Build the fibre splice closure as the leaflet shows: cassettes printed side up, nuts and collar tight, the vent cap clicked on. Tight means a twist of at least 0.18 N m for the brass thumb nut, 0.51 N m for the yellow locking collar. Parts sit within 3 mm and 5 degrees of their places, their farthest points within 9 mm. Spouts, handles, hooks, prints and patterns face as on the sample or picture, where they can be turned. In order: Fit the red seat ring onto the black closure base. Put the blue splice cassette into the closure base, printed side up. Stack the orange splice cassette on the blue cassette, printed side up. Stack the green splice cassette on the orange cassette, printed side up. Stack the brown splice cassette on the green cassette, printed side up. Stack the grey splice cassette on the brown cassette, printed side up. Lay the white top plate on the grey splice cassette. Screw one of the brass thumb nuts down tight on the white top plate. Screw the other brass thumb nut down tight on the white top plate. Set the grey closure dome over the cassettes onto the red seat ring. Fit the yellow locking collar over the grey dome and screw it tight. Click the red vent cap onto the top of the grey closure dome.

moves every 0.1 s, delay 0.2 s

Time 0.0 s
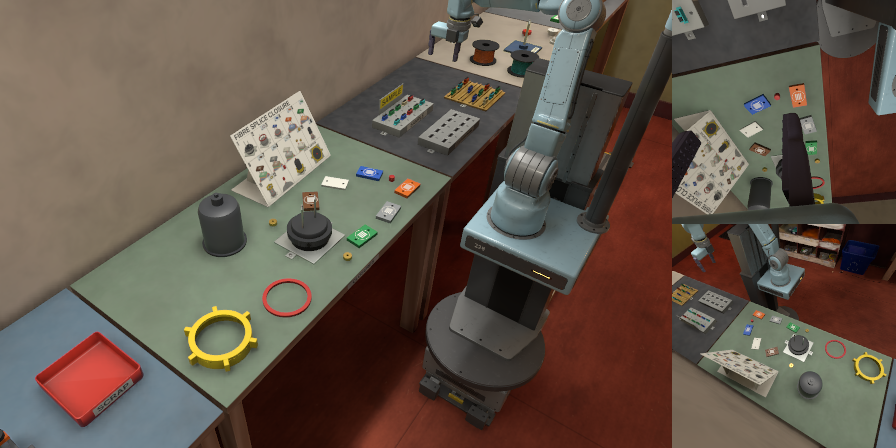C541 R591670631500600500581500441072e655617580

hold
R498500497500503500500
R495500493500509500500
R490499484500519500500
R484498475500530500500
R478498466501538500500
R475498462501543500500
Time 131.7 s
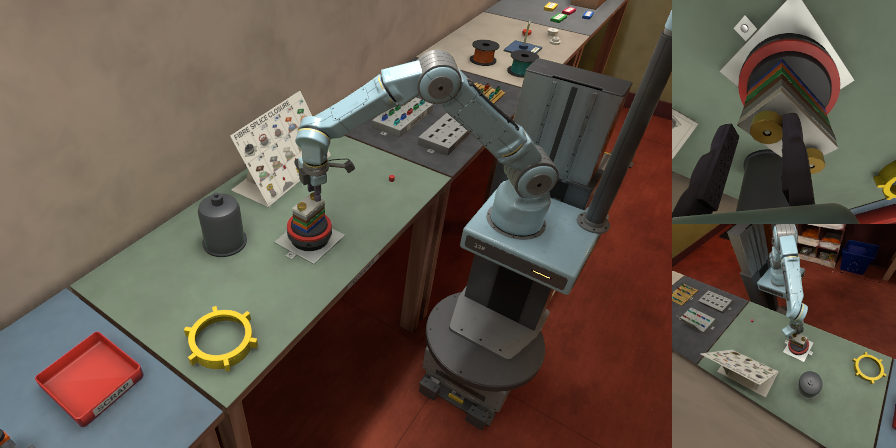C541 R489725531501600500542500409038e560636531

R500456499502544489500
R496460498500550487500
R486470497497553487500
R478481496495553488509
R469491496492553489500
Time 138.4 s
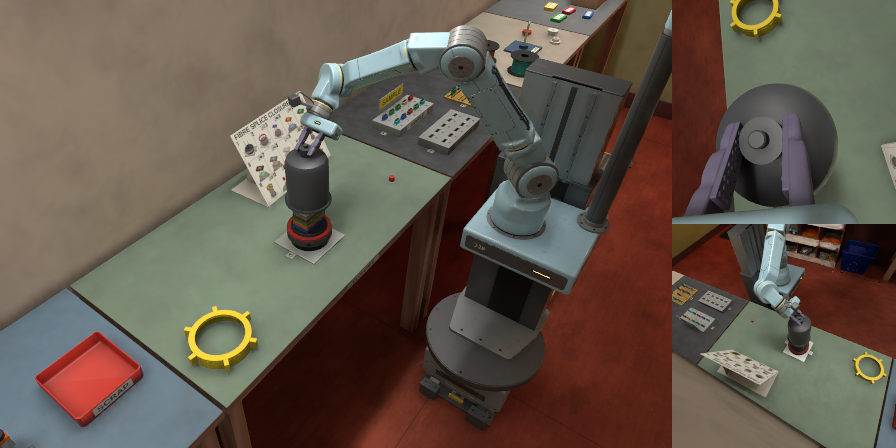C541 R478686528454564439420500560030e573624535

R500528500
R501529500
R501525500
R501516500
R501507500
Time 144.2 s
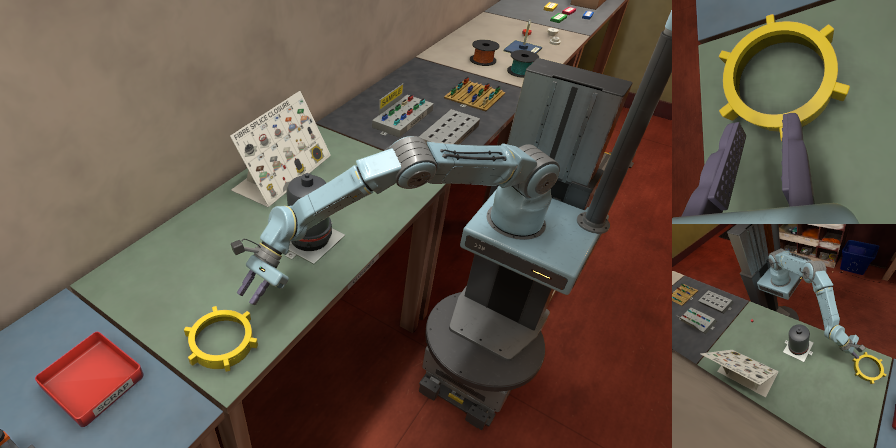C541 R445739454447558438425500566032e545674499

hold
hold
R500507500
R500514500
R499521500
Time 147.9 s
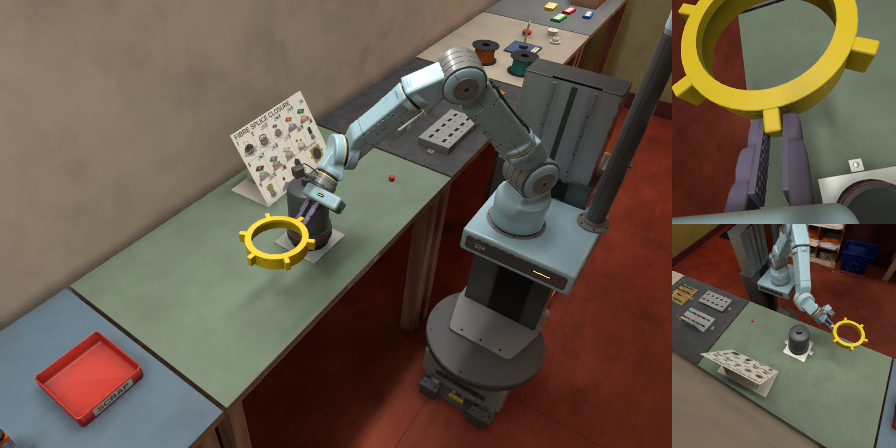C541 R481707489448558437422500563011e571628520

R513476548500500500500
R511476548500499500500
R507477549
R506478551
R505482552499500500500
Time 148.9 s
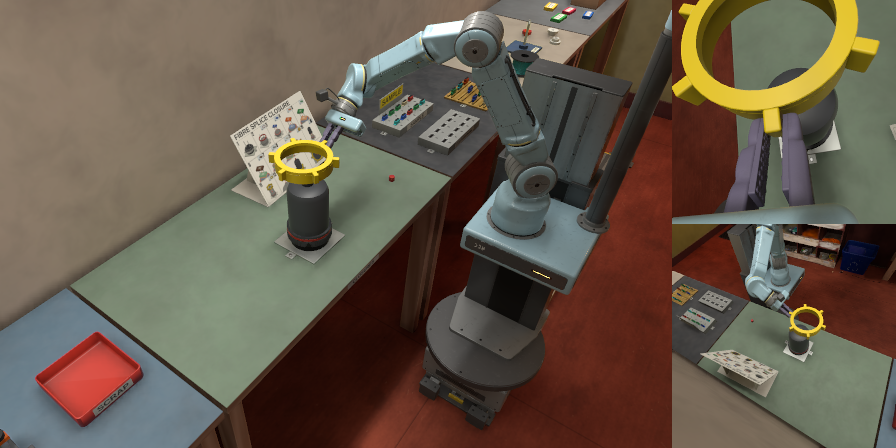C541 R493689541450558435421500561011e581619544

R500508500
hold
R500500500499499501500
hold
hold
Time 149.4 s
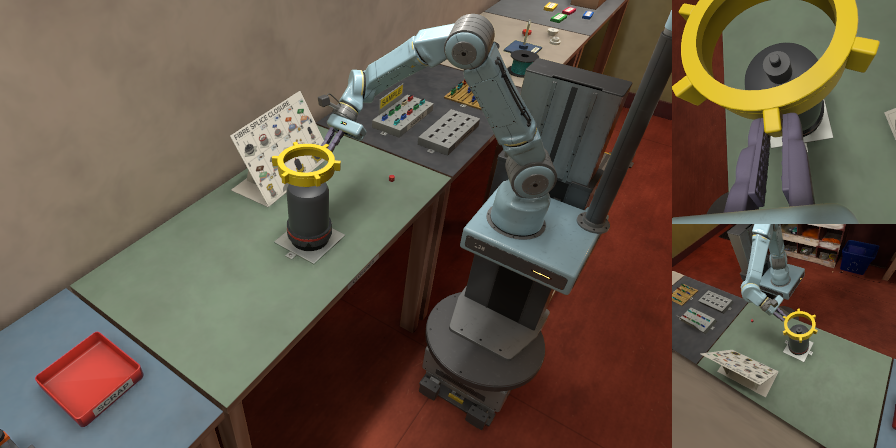C541 R494695545450558435421500561011e579621545

R500505500
R500513500
R500521500
R500525500
R500527501
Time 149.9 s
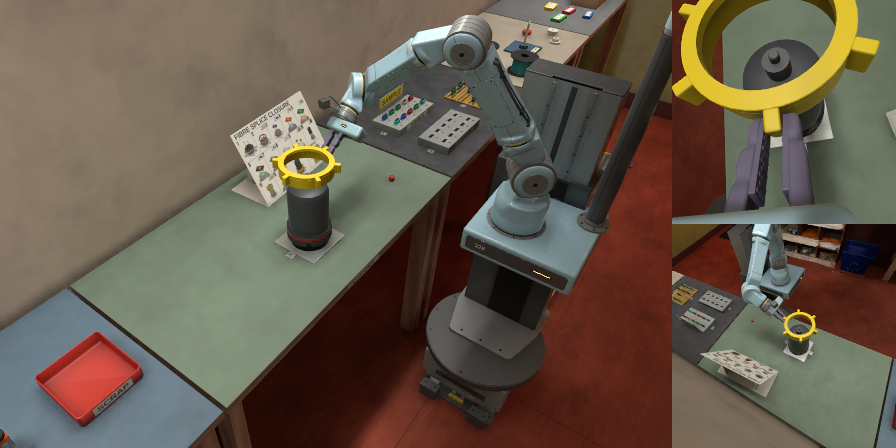C541 R494698545450557435420500560011e577622545

R500527501
R501526501
R500526500
R500529500
R500532500
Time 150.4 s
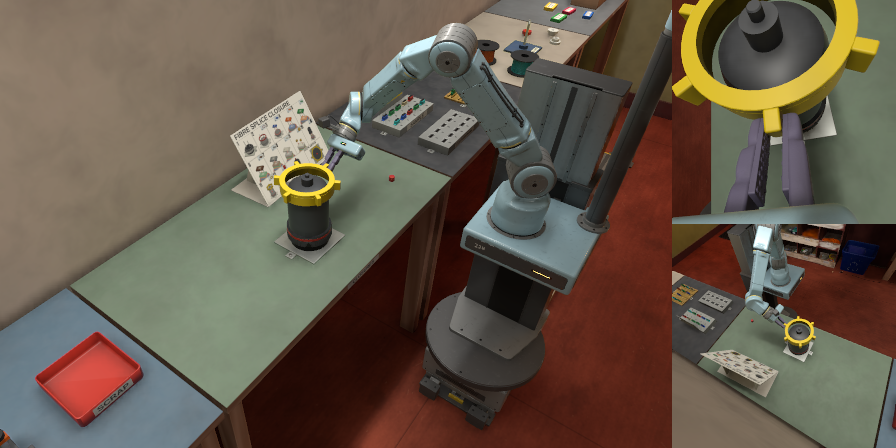C541 R494712545450557435420500560011e570627547

R500535500
R501537500
R501533500
R500527500
R500520500
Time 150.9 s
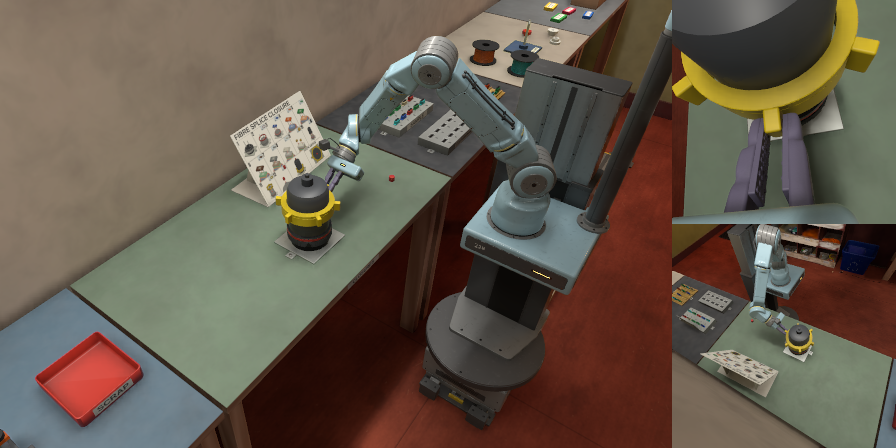C541 R494730545450557435420500560011e560637550

R501515500
R501507500
hold
hold
hold
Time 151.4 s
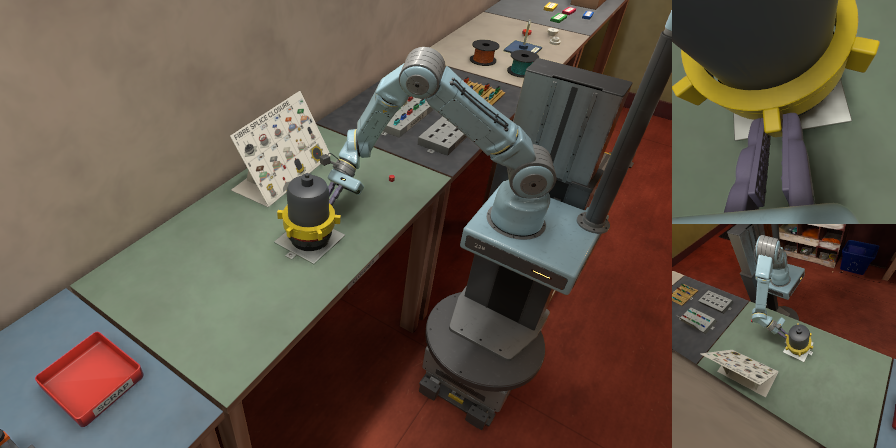C541 R494741545451557435420500560011e555643552

hold
R500500500
R500502500
R500503500
R500504500
R500504500
R500505500
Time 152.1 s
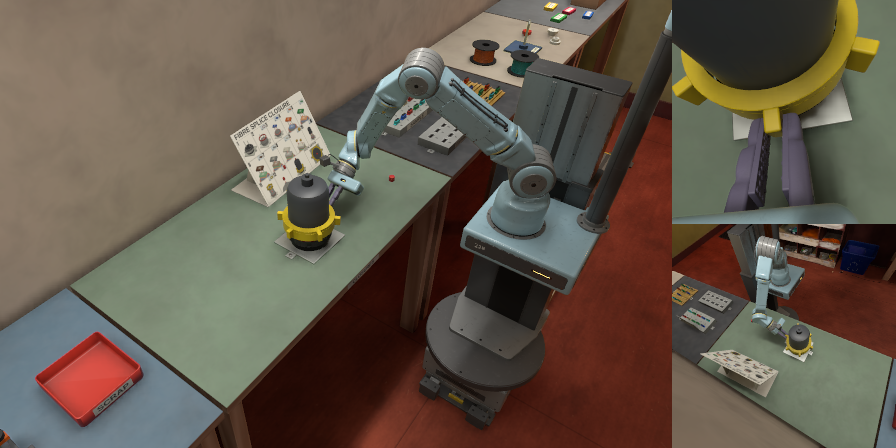C541 R494741545451558435420500560011e554644552

R500505500
R500505500
R500505500
R500505500
R500504501
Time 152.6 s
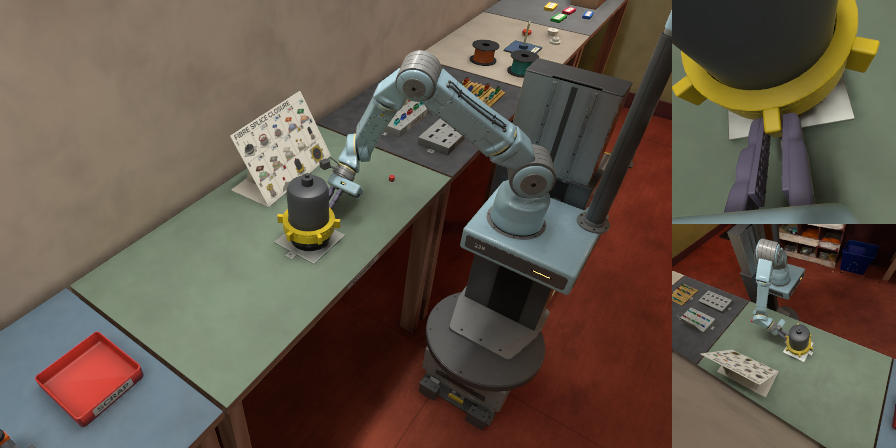C541 R494745545451557435420500560011e552646553

R500505500
R500499500
hold
hold
hold
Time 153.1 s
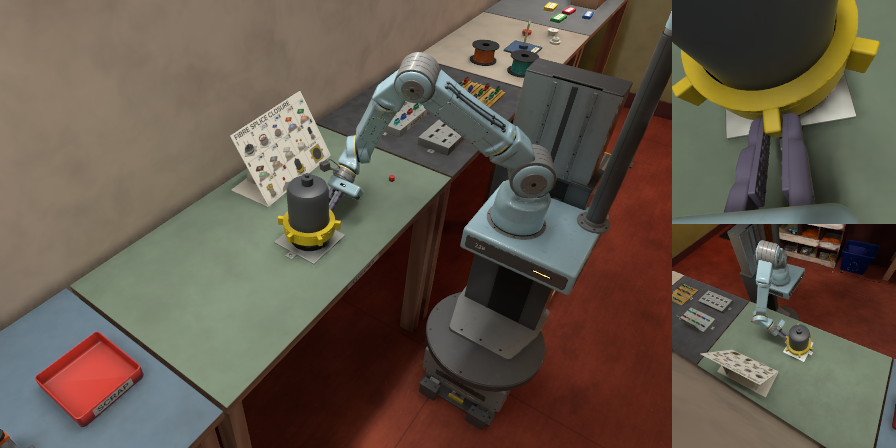C541 R494746545451558435420500560011e552647553

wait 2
R502499498500504501500
R504499497500508501500
R506499494500512501500
R508499493499515501500
R508499491499517501500
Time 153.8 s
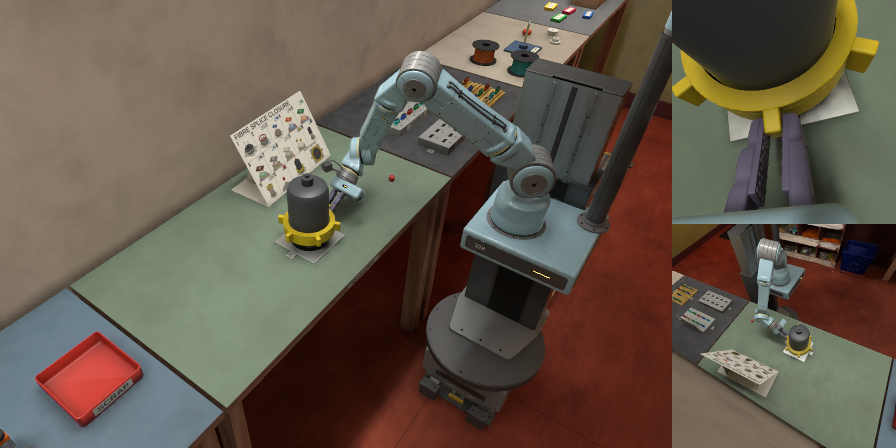C541 R495746544444557441427500569011e553644550

R508499490500517500500
R507499490500516500500
R506499489500516500500
R506499489500516500500
R505499489500516500500
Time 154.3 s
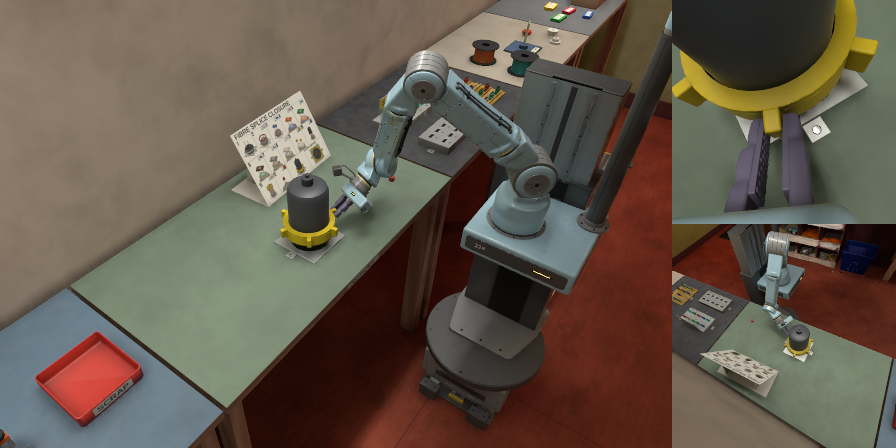C541 R500746540429557459450500587011e555641541

R503499491500513500500
R502499493500509500500
R501499496500504500500
hold
hold
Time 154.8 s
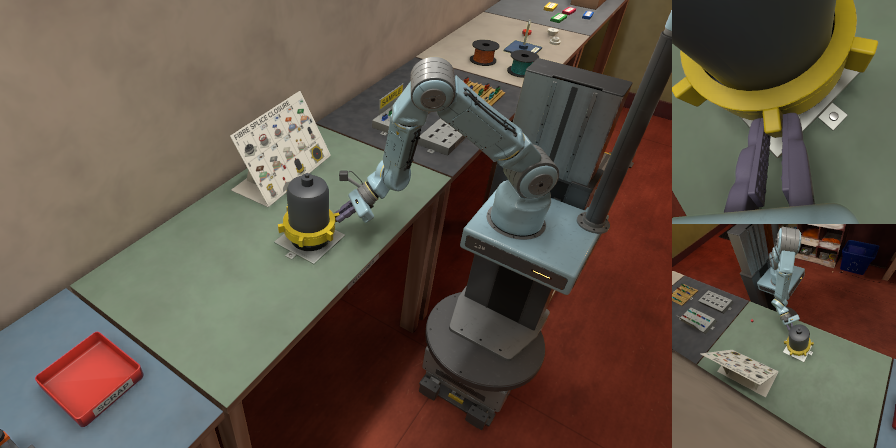C541 R502746535421557478473500596011e557639527

R499500499500500500515
hold
hold
hold
hold
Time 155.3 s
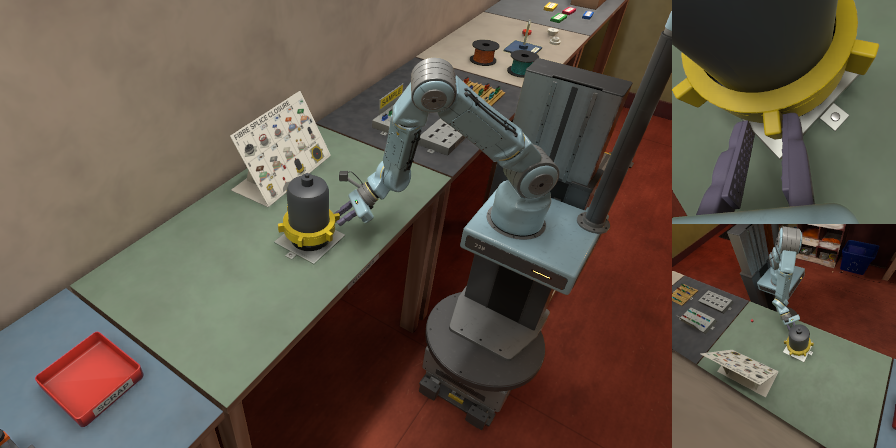C541 R502746535421557478473500596026e557639527

hold
R505496503
R508491507500499500500
R504486515500495500500
R496484521500489500474
R487489524500483500500
R481496525500479500500
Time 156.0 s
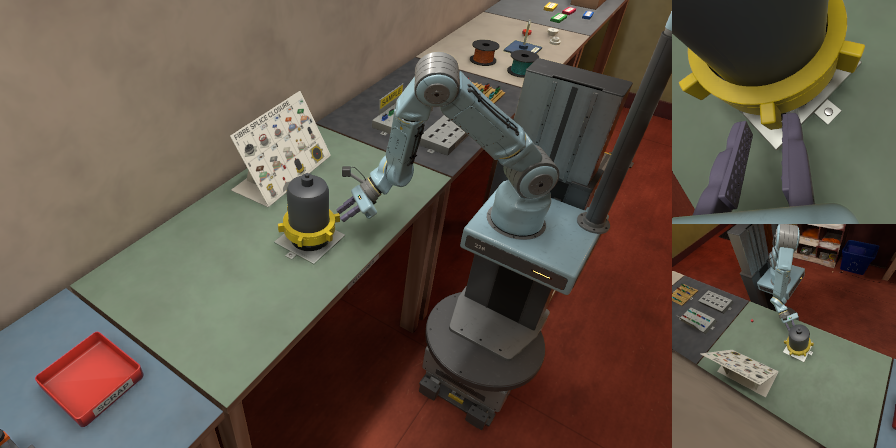C541 R504742538422557476470500595026e560636531

R476500523500477500500
R473500520500476500500
R471500514500477499500
R470502510500477499500
R474508504500479500500
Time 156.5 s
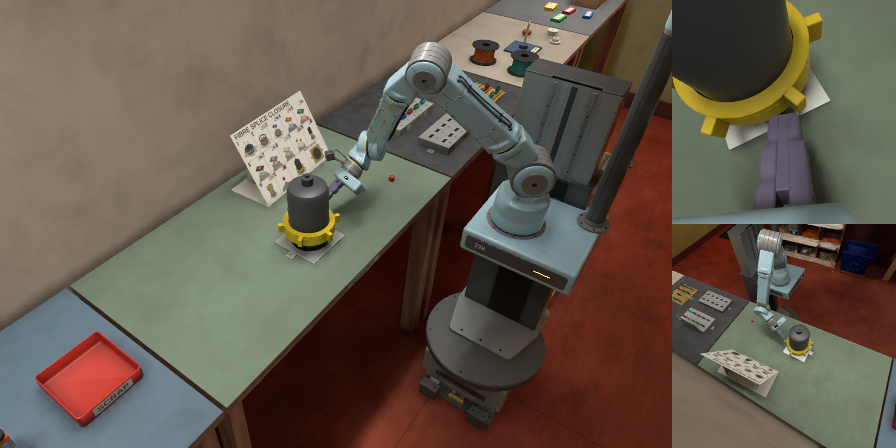C541 R491739551438557446434500575000e555642553

R480514498500483500500
R495515493500491500500
R511514490500499500500
R520508491500507501500
R522503492500513501500
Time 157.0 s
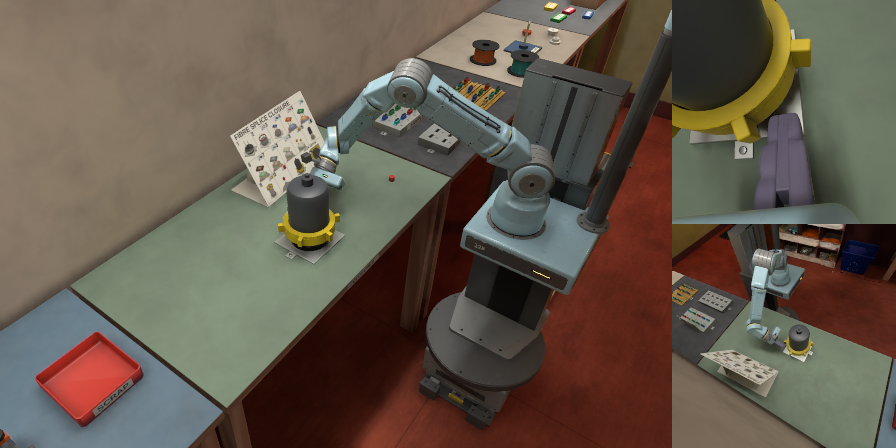C541 R482745551456558431415500553000e549653558

R526500488500518500500
R528500483500522500500
R525500479500523500500
R521500477500523499500
R517500475500522499500
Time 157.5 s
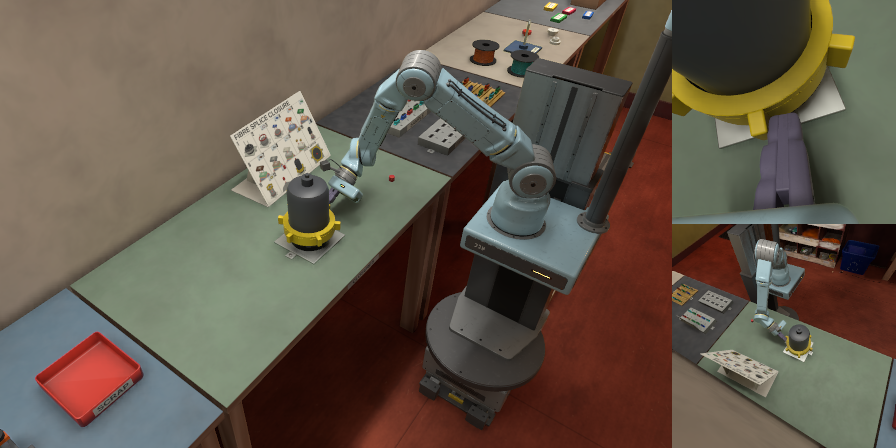C541 R495746544437557447435500576000e555642549

R513500476500519500500
R508500482500514500500
R504500489500509500500
R502499494
R500499498500501500500
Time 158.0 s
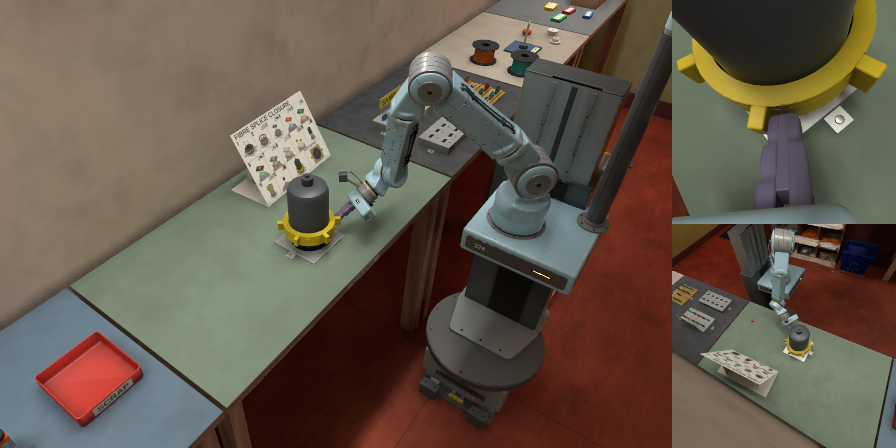C541 R503746534424558471465500593000e557639532

R500500500
hold
R500499500
R503495503
R504490508500499500500
R500485519500493500500
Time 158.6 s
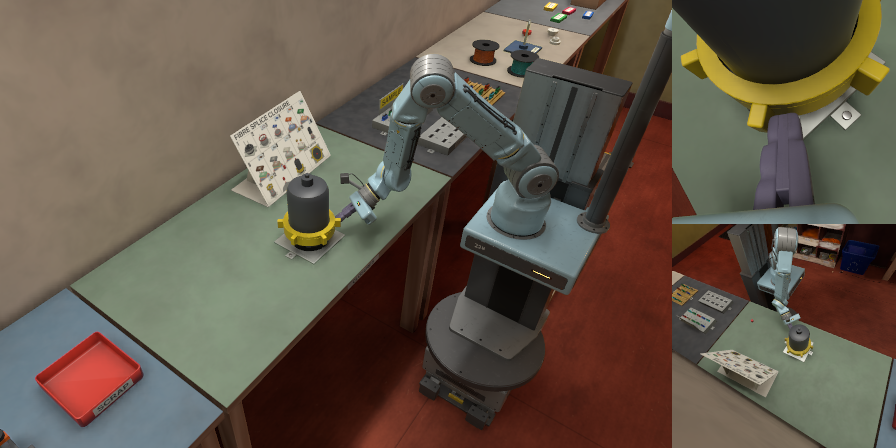C541 R503746533423557473467500594000e558638531

R492483528500486500500e509491541
R484489532500481500500
R478496529500478500500e496510548
R472500524500477500500e491518542
R467500522500477500500
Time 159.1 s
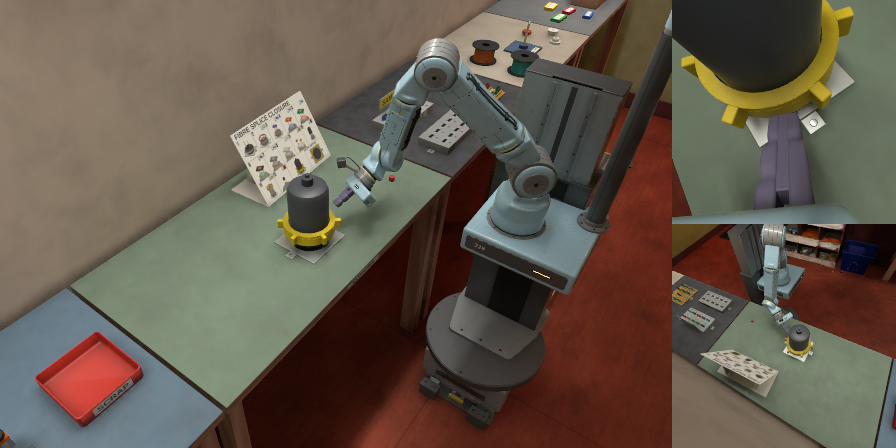C541 R499739545431557457447500585000e560636550

R464501514500477500500
R462501507500476500500
R464501501500477500500
R465500495500479500500
R468500489500481500500
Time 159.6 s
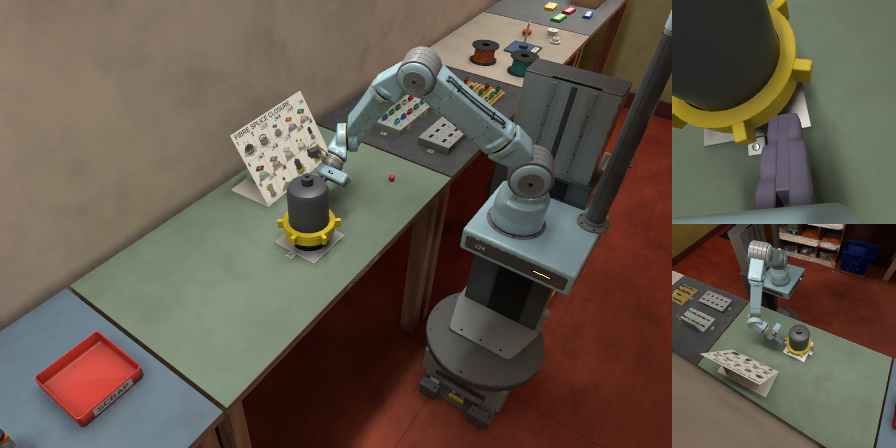C541 R483739553452557433419500558000e553648562

R471500484500481500500
R474502482500482500500
R483511484500486501500
R495519487500490501500
R507516496500496501500
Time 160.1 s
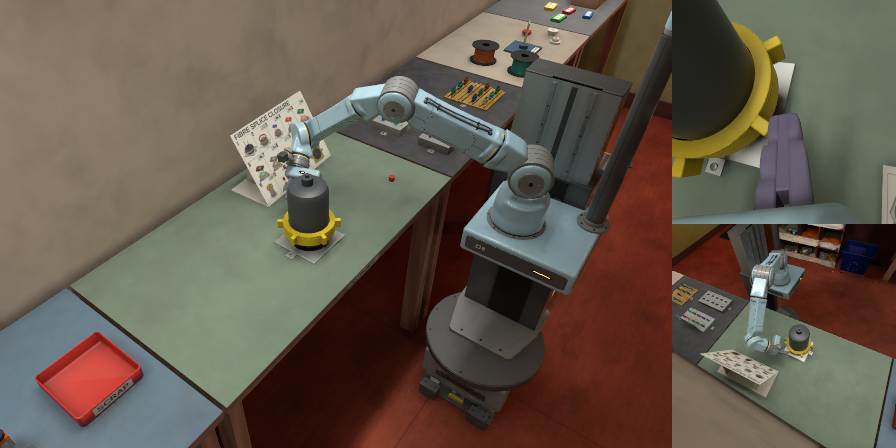C541 R465741546483557420402501522000e540673563

R515509506500503500500
R522502513500510500500
R525500514500516500500
R528499511500520500500
R531499508500521500500
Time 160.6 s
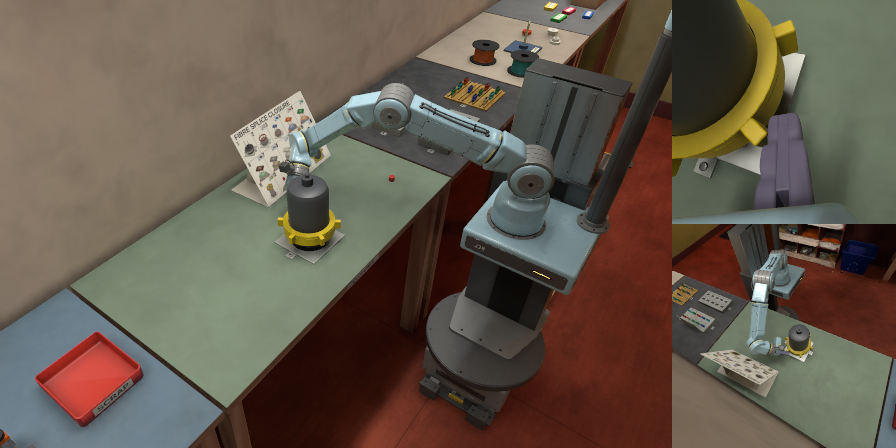C541 R470746546482557420403500523000e542670564

R533499502500522500500
R534500497500523500500
R533500490500523500500
R531500485500523499500
R527500479500523499500e509479469
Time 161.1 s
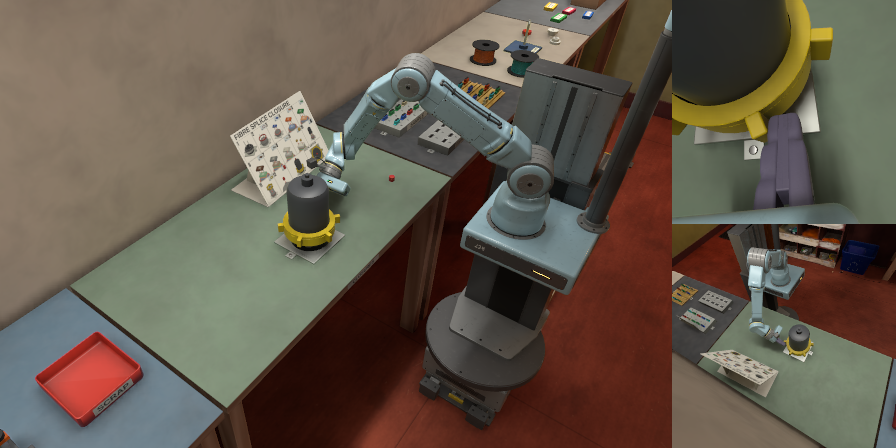C541 R488746549448557436422499562000e554647562

R523500476500523500500e505484461
R517500475500522500500e503488459
R513500477500521500500
R508500481500516500500
R505500487500510500500
